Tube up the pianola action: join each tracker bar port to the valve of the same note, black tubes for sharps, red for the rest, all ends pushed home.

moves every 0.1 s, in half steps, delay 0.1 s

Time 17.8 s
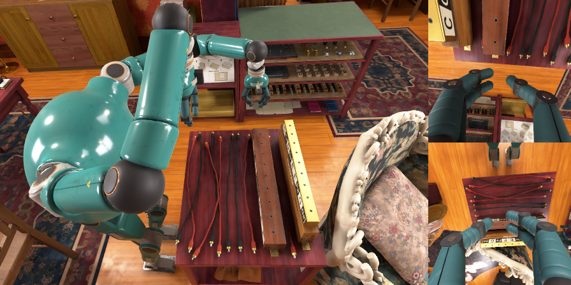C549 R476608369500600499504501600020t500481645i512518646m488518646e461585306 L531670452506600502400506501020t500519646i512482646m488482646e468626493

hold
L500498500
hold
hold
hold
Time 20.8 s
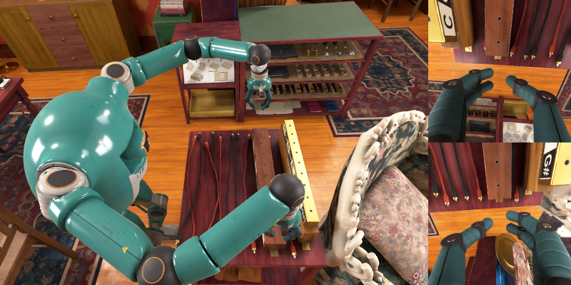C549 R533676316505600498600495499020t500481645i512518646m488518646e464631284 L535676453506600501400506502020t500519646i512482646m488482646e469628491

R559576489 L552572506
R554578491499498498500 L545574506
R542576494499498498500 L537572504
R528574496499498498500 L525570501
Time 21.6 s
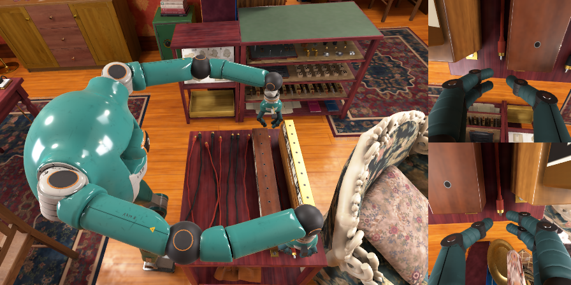C549 R549706314506600499600494502020t500481645i512518646m488518646e472644302 L548705454505600502400505502020t500519646i512482646m488482646e475642478

R502522501 L501524498
R502510499 L502510499
hold
hold
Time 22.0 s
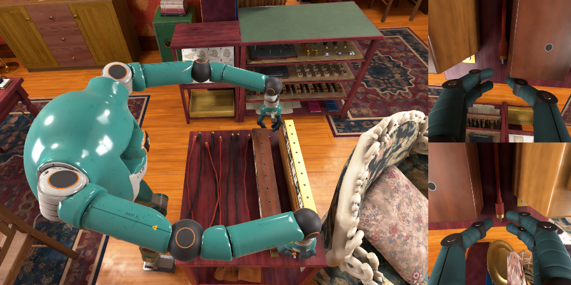C549 R549711314506600498600494502020t500481645i512518646m488518646e472646305 L549709454506600502400506502020t500519646i512482646m488482646e475645476

hold
R501508502
R502516501
R503524503
R501526502
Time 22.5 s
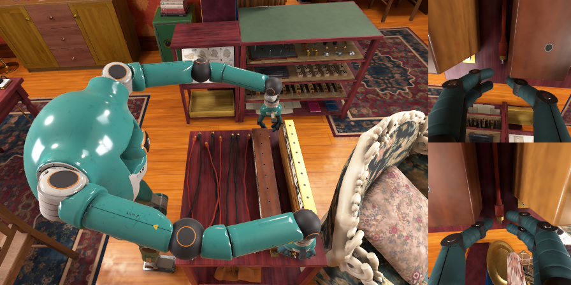C549 R550713314506600499600494502020t500481645i512518646m488518646e472647306 L549709454506600502400506502020t500519646i512482646m488482646e475645476

R500522500
R500516500
hold
R502516499
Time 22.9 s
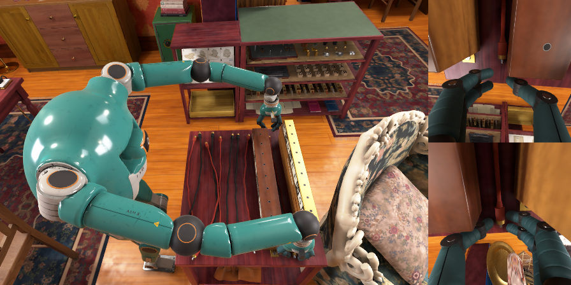C549 R549715315506600499600494502019t500482644i512518646m488518646e473648308 L549709454506600502400506502020t500519646i512482646m488482646e475645476

hold
Rt500499502
R502514499t500501501i500496500m500496500
R502508499t500502501
R502502499t500503501i500496500m500496500
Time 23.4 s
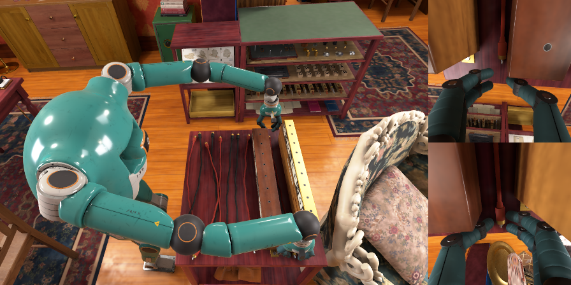C549 R549715315505600499600495502018t500482645i512518646m488518646e473648308 L549710454506600502400506502020t500519646i512482646m488482646e475645476

Rt500503501i500495500m500495500
R502502499t500504500
Rt500505500i500495500m500495500
Rt500500499i500501500m500495500
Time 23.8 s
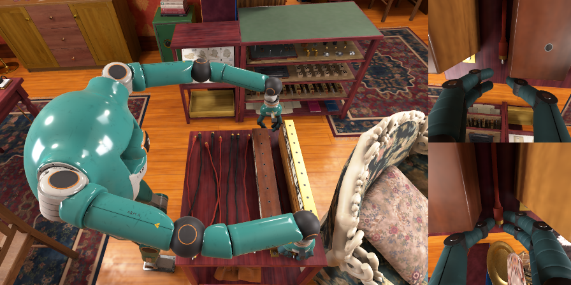C549 R550715315506600498600494502011t500484646i512513647m488512646e473648307 L549709454506600502400506502020t500519646i512482646m488482646e475645476

Rt500499500m500495500
R502502499i500500499m500495500
R501500496t500505499i500495499m500498499
R498498492t500511496i500491497m500496497
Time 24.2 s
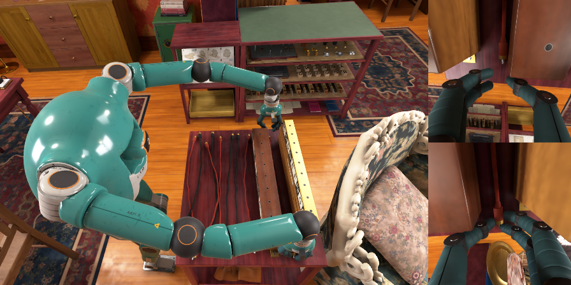C549 R550715315506600499600494502009t500484645i512514647m488508647e473648307 L549709454506600502400506502020t500519646i512482646m488482646e475645476

R497498484t500515494i500489496m500493496
R495498476t500512495
R494500473t500507498i500491497m500497499
R495500476
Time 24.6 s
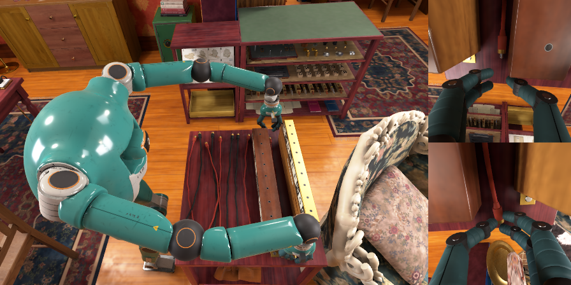C549 R549715311506600498600494502004t500488644i512512647m488506645e472648304 L549709454506600502400506502020t500519646i512482646m488482646e475645476

R497502484
R499504490t500508497m500496499
hold
Rt500509496i500489496m500495498
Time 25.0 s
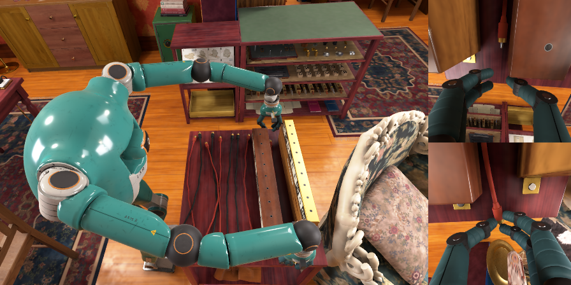C549 R548714308506600499600494502004t500488645i512512647m488506646e471648302 L549709454506600502400506502020t500519646i512482646m488482646e475645476

Rt500510495i500488495
Rt500512495i500487495m500494497
Rt500507497i500492497m500496498
R499504498t500501500i500499500m500499500
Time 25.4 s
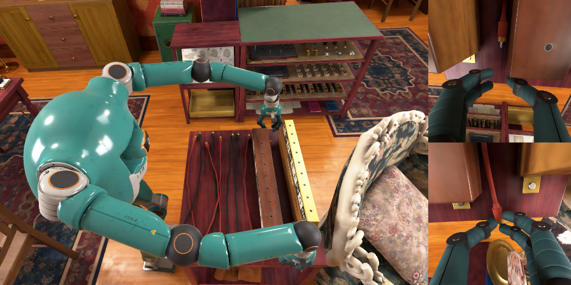C549 R549715308506600499600494502003t500488645i512512647m488506646e471648302 L549709454506600502400506502020t500519646i512482646m488482646e475645476

Rt500498500i500501500m500501500 L500500500
Rt500497500i500503500m500503500
R500502500t500496500i500504500m500505500
R499494504t500494500i500506499m500510500
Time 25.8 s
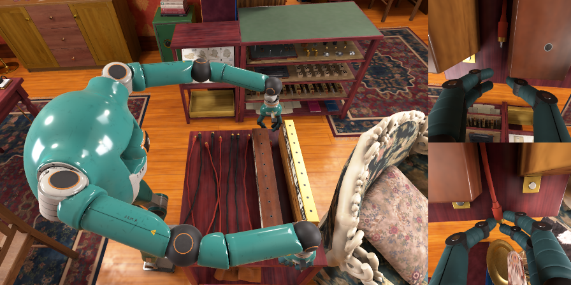C549 R548715307506600499600494502007t500486645i512514647m488507646e471648302 L549709454506600502400506502020t500519646i512482646m488482646e475645476

R501486512i500504499
R503486524t500498500i500502500m500507501
R504490534e507488517
R503498530e507490517
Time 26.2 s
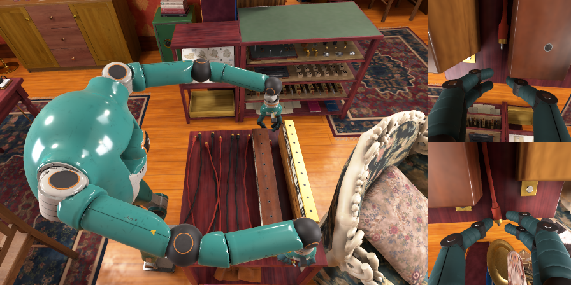C549 R549713310506600499600494502019t500481645i512518646m488516646e471648303 L549709454506600502400506502020t500519646i512482646m488482646e475645476

R502502520e503498512
Re502504506
hold
hold
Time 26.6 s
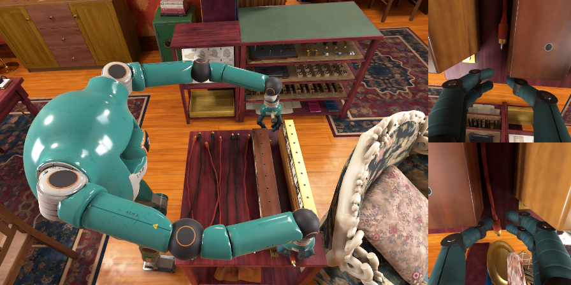C549 R549713315506600498600494502020t500481645i512518647m488518646e472647305 L549710454506600502400506502020t500519646i512482646m488482646e475645476

hold
R499500502500494500500
R497500503500486500500
R493500504500478500500
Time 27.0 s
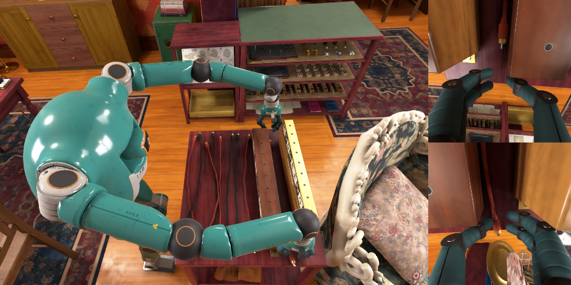C549 R549713315506600499600494503020t500481645i512518647m488518646e472647305 L549709454506600502400506502020t500519646i512482646m488482646e475644476

R492502507500476500500
R493508506500482500500
R497514503500488500500
R499514502
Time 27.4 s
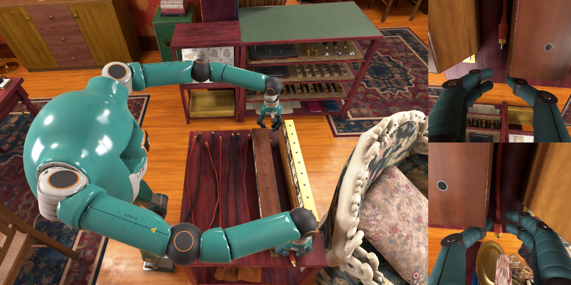C549 R548713316506600499598494519020t500481645i512518647m488518646e471648303 L549709454506600502400506502020t500519646i512482646m488482646e475644476

R500510500
hold
R500504500
hold
